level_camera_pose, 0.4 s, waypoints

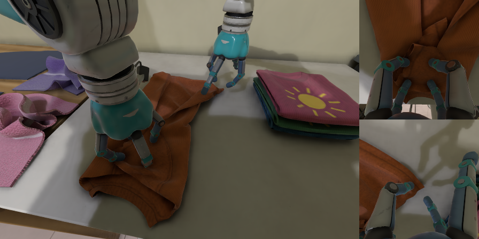R 125 205 357, 0 100 0, 75 0 -66, 30, tips 0 -22 123, 94 0 111, 0 21 123, -96 0 108. L -82 223 144, -1 100 0, 81 1 59, 52, tips 0 33 123, 33 0 123, 0 -33 123, -33 0 123. Base. Head 9 46. Camera 243, 0 72 70, 100 0 0
R531551339500600500575500434030t500500500i500500500m500500500r500500500 L480556286499600500581501559052t500500500i500500500m500500500r500500500 B500500500 E500500

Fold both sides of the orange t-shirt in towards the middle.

R531551339500600500576500435030t500501499i503500497 L479556286499600500581501559052r499500500
